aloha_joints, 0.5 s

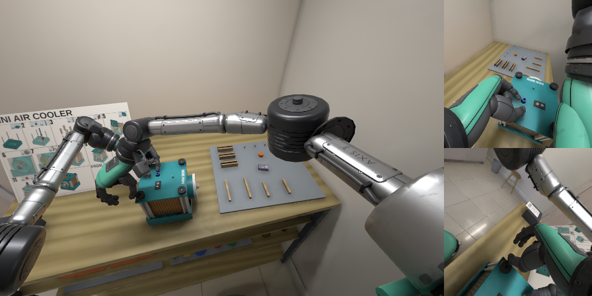R joints 84 3 -98 70 111 -50 -45, 418 184 172, 1 1 -100, -19 98 0, 26, tips 22 29 124, 24 70 125, 6 70 125, -10 40 66, -22 39 60. L joints 52 17 -25 49 81 -96 -31, 505 114 165, -59 -31 -74, -52 85 6, 7, tips 15 -32 124, 15 -63 125, 6 -44 74, -10 -41 66, -22 -39 59. Torso joints 365. Base. Head -14 41. Camera 87 -18 609, 72 -18 -67, -23 -97 1
[0.902, 0.295, -0.443, 0.857, 1.419, -1.684, -0.543, 0.07, 0.015, -0.032, 0.124, 0.015, -0.063, 0.125, 0.006, -0.044, 0.074, -0.010, -0.041, 0.066, -0.022, -0.039, 0.059, 1.468, 0.046, -1.714, 1.217, 1.941, -0.865, -0.778, 0.27, 0.022, 0.029, 0.124, 0.024, 0.070, 0.125, 0.006, 0.070, 0.125, -0.010, 0.040, 0.066, -0.022, 0.039, 0.060, 0.365, 0.000, 0.000, 0.000, -0.237, 0.719]

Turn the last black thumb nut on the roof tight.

[0.902, 0.287, -0.456, 0.813, 1.400, -1.672, -0.558, 0.20, 0.015, -0.032, 0.124, 0.007, -0.086, 0.126, 0.006, -0.044, 0.074, -0.009, -0.040, 0.066, -0.021, -0.039, 0.059, 1.489, 0.143, -1.746, 1.365, 1.924, -0.823, -0.735, 0.34, 0.012, 0.021, 0.124, 0.024, 0.070, 0.125, 0.006, 0.071, 0.125, -0.010, 0.041, 0.065, -0.021, 0.039, 0.060, 0.364, 0.000, 0.000, 0.000, -0.235, 0.719]
